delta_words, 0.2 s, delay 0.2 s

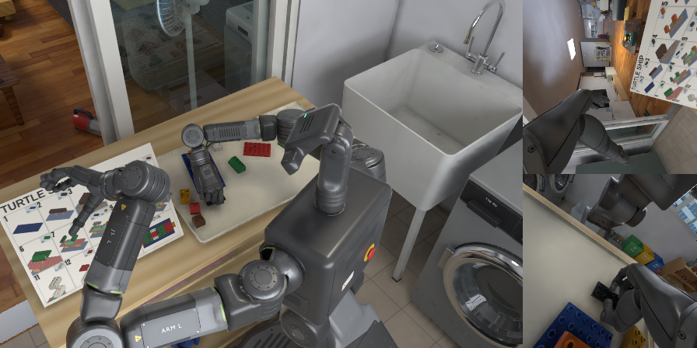R -104 1188 1039, 0 100 0, 49 0 -87, 8, tips 18 31 107, 18 62 108, 7 44 64, -10 41 57, -22 41 52. L -373 789 656, -71 63 -33, 52 15 -84, 96, tips 15 12 123, 21 -106 124, 4 -106 125, -13 -107 122, -28 -104 102. Base. Camera 1201, 3 72 70, 100 -4 0

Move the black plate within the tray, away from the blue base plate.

R right 32 up 11 near 11 cw 18 close 8t500505498i501494498m500500500r500501499l500500500 L right 0 tipaway 0 B500500500
